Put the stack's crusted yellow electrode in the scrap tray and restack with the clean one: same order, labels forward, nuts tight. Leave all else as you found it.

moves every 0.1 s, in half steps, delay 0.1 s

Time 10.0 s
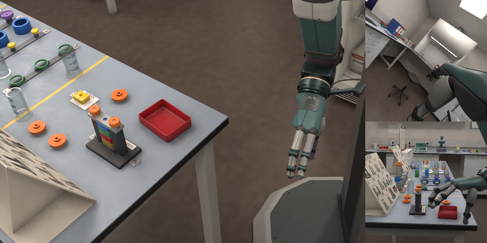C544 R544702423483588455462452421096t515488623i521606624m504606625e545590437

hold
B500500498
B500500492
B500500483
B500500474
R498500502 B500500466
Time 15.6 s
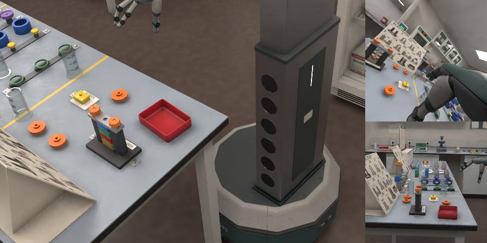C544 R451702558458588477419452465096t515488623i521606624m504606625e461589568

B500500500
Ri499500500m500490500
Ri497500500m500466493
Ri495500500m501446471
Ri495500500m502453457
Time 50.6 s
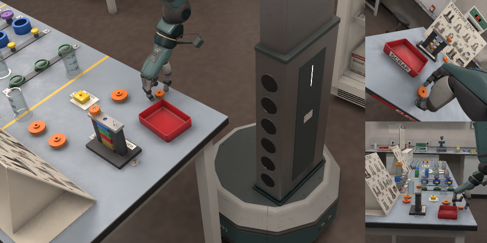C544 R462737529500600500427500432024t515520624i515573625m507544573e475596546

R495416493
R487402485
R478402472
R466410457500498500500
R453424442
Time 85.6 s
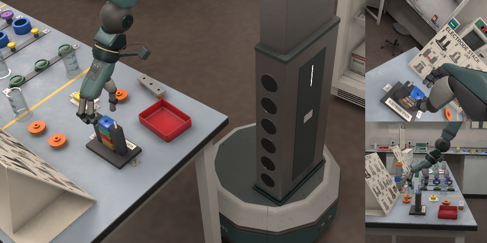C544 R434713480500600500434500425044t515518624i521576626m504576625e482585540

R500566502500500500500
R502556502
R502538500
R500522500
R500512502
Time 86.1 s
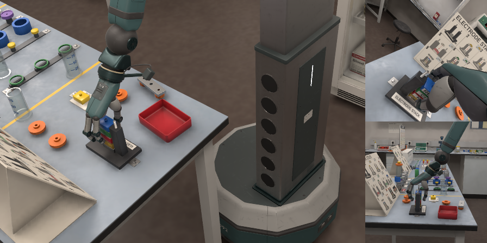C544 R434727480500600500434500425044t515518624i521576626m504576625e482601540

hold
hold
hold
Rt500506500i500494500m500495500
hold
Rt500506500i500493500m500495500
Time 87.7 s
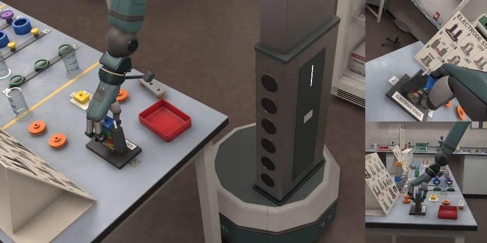C544 R434728480500600500434500425025t515526624i521566626m504567625e482601541

hold
Rt502516496
R500492500
R500476500
R500454500
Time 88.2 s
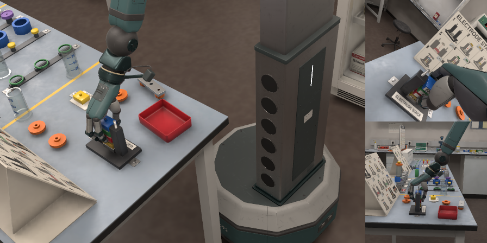C544 R434726480500600500434500425025t514526624i521565626m504567625e482599540

R502432500
R502424500
R500430500
R499446506
R501458516
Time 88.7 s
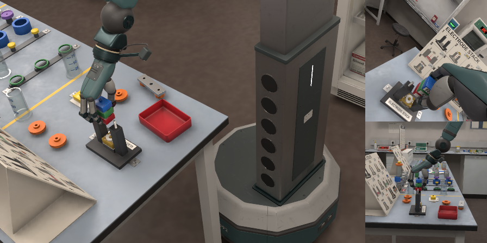C544 R434709481500600500434500425025t514526624i521565626m504567625e482582541

R503468534500504500500
R505480557500506500500
R505490577500510500500
R506500593500512498500
R507518599502512498500
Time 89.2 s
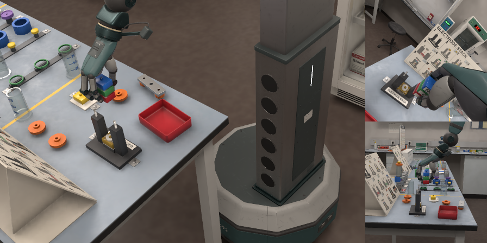C544 R435704497500600500429499430025t514526624i521565626m504567625e479572546

R506544591502512500500
R504570571500510500500
R500592542
R498600520
R499596508500500500500
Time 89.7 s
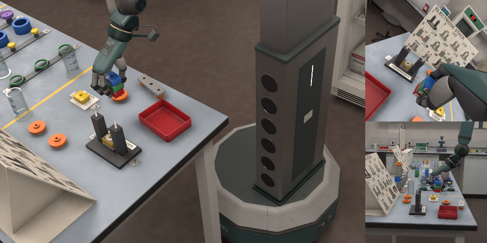C544 R436721512500600500424500435025t514526624i521565626m504567625e474581549

R502582502
R502562500
R500542500
R498524500
R500512502
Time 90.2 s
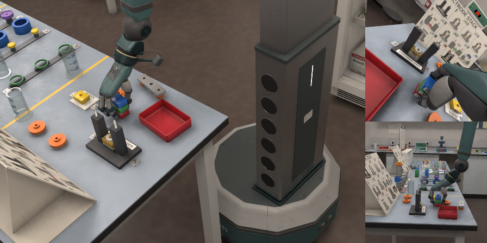C544 R436739512500600500424500435025t514526624i521565626m504567625e473601549

R502506502500500500500
hold
R500500500
hold
Rt501510498i500492498m500497499
Rt500502500i500499500m500499500
Rt500498500i500502500m500502500
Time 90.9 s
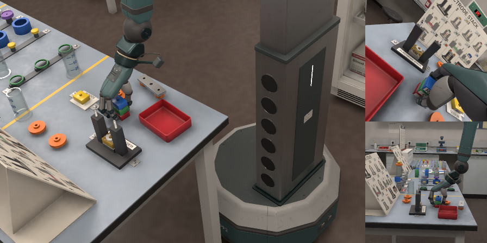C544 R436739512500600500424500435026t514525625i521565626m504567625e473602549

Rt500497500i500504500m500504500
Rt500493500i500511500m500508500
Rt501490500i500514499m500509500
Rt501494500i500513499
Rt501498500i500505499
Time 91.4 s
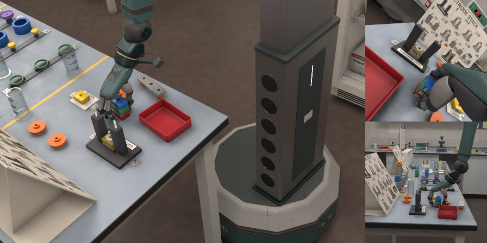C544 R436739512500600500424500435046t515516625i521578626m504576625e473602549

Ri500499500
Ri500496500
R500492500
R500476500
R500452500
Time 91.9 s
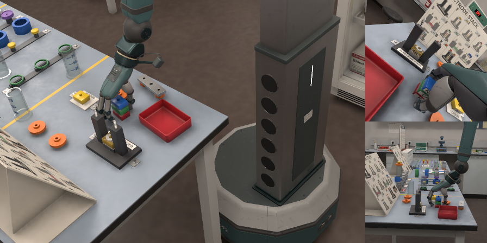C544 R436738512500600500424500435047t515516625i521578625m504578625e473600549

R500422500
R500402498
R501394490
R498398474500496500500
R497410449500492500500
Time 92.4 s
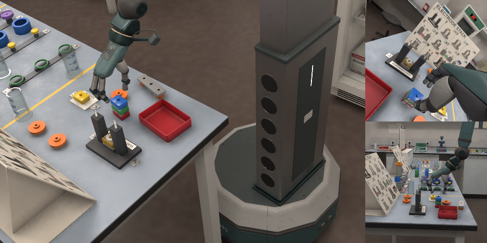C544 R436716511500600500424499434047t515516625i521578625m504578625e475576549

R497432425502490498500
R495464405502488498500
R493494397500486500500
R495520405500488500500
R497534423498492500500
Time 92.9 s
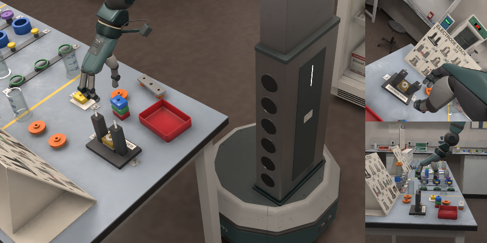C544 R434705489500600500432500427047t515516625i521578625m504578625e481577543

R500540456498496500500
R502538480
R501526494
R500514498
R500506500
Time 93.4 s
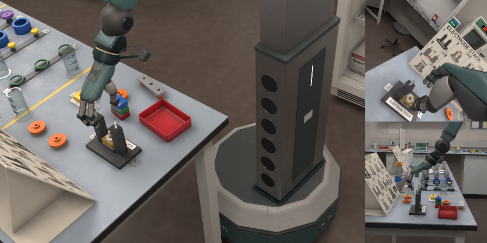C544 R434713480500600500434500425047t515516625i521578625m504578625e481587540

hold
hold
hold
Rt500499500i500503501m500497499
Rt500491501i499511502m501484491
Rt500481500i496520500m501472474
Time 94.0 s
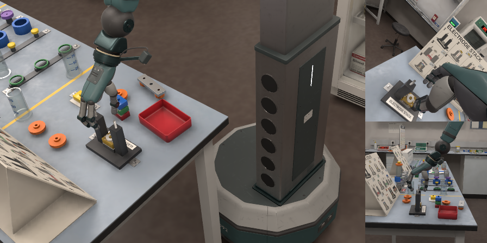C544 R434714480500600500434500425049t515513625i521583627m504571623e481587540

Rt500476498i495522497m502472457
Rt500481497i498516497
Ri498509498m501495479
Ri498502499m501499491
hold
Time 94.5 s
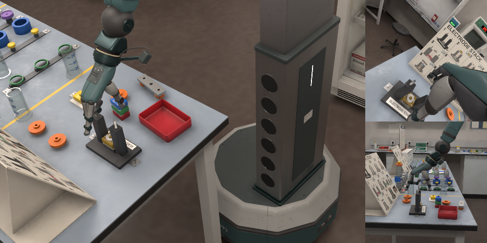C544 R434714480500600500434500425071t515489623i517606624m506544578e481587540

hold
hold
R500502500t500506501i500498500
R500506502t500516501i500489500
R502512502t500517497
R500516502t500514492i500493498
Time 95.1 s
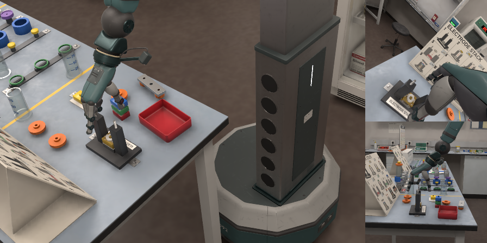C544 R434715481500600500434500425054t515499624i515592627m506543575e481589540

R500522502t501513484i500491487
R500526502t501511486i501489482
R500530502t501512491i501491485
R500532502t500503497i501491494
R500532502t500505499i500497499
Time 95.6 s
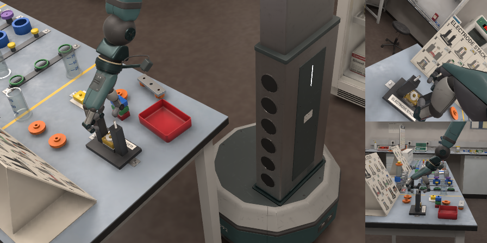C544 R434722481500600500434500425026t517519607i516577608m506543575e481596540

R502528500t499499500
R500524500t500503499i500498499m500500498
R500522500m500500497
R500520500t500503499i500497499m500500497
R500518500t500500501i500500501m500500501
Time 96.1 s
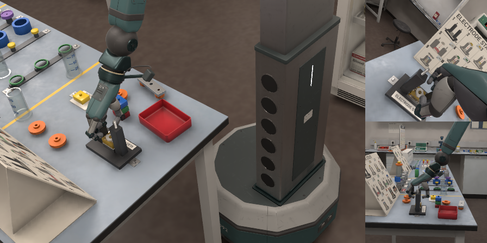C544 R434729481500600500434500425020t517522606i517572607m506543572e482603541

R500514500t500501500i500498500m500500501
R500512502t500499500i500500501m500500502
R502510502t501500500
R500508500
R500506500
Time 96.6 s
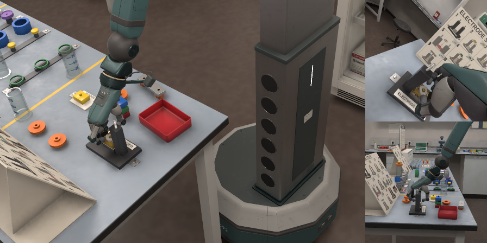C544 R434732481500600500434500425019t517523606i517571608m506543574e482606541

R500504500
R502504500t499500500
hold
hold
Rt501505500i501495499
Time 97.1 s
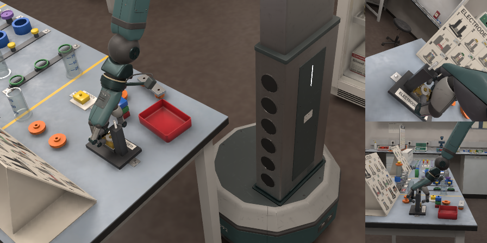C544 R434733481500600500434500425019t517523606i517571608m506543574e482607541

hold
Ri501495500
Rt500502500i500495500
Ri500495500
Rt500502500i500495500
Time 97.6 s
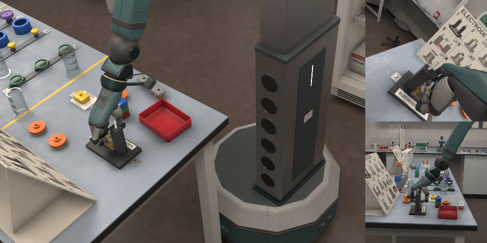C544 R434733481500600500434500425010t517528606i518564608m506543574e482607541

R500500502t500503500i500501500
Rt500499500i500499500
Rt500501498i501497498m500500499
Rt500502498i501495498m500500497
hold
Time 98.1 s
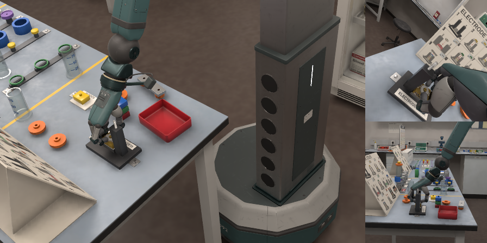C544 R434733481500600500434500425009t517529606i518563608m506543573e482607541

Rm500500497
Rt500502499m500500497
Rm500500497
Rm500500497
hold
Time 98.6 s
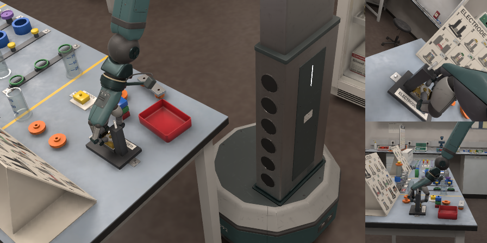C544 R434733481500600500434500425009t518530606i518563608m506543567e482607541

Rm500500497
R500498500
R500484500
R500464500m500501499
R500442500
R500432500
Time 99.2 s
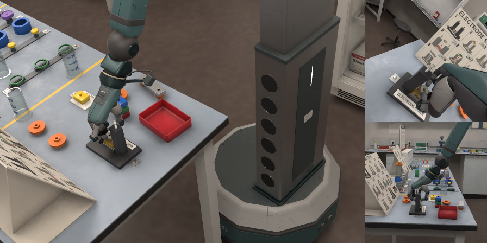C544 R434728481500600500434500425009t518530606i518563608m506544565e481599541

R500436500
R500444500
R498450504
R495454510
R486462527500504500500
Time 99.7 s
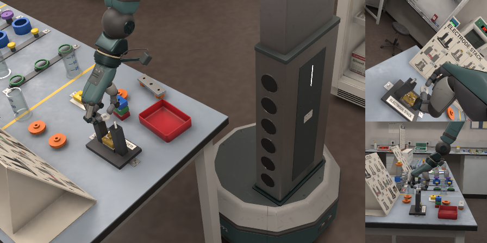C544 R433713481500600500434500425009t518530607i518563608m506544564e481585541

R474470548500510500500
R461484571500514500500
R452496586500518500500
R449506594500518498500
R447508596502520500500
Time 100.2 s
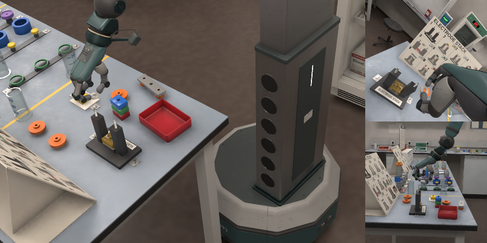C544 R425708498500600499425499433009t518530607i518563608m506544564e474578549

R447512596500520500500
R447516596500520500500
R449526594502518500500
R452534590502518500500
R459546577500516500500
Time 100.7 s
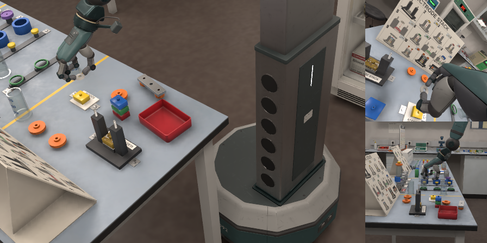C544 R411713522500600500415500447009t518530607i518563608m506544564e465582561

R468554561500512500500
R480552538500508502500
R490544519
R495528508
R500516504
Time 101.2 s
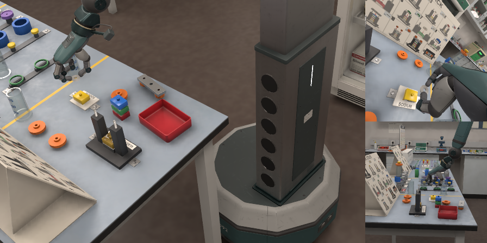C544 R406726533500600500411500455009t518530607i518563608m506544564e462593566

hold
hold
R500500500
hold
hold
hold
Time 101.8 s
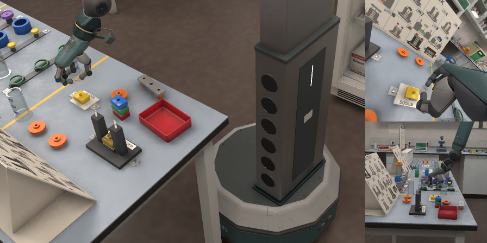C544 R405727533500600500411500454009t518530607i518563608m506544564e462594566

R500512496
R501526492500498500500
R501536492
R503538494
R502534498
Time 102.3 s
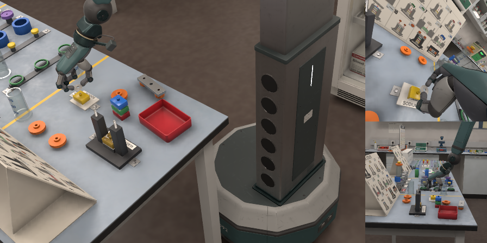C544 R406734531500600500411500454009t518530607i518563608m506544564e462601565

R502526500
R500518500
R500512500
hold
hold
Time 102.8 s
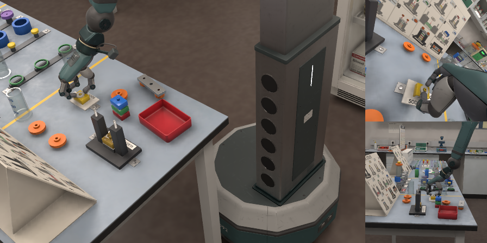C544 R406738531500600500411500454009t518530606i518563608m506544564e463606565

hold
Rt499501499i500498499
Rt499500500i500499500
Rt500498500i500502500
Rt500495502i500505500
Rt500494501i499507500m500500502
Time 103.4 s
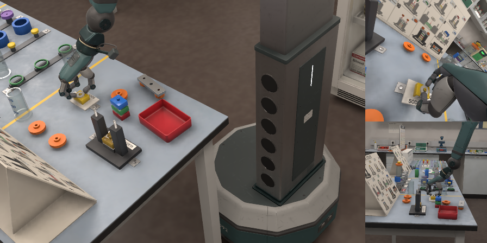C544 R406738531500600500411500454013t517527607i518565608m506544564e463606565

Rt499496500m500499506
Rm500499507
Rm500500506
R500490500t500500499m500500504
R500472500
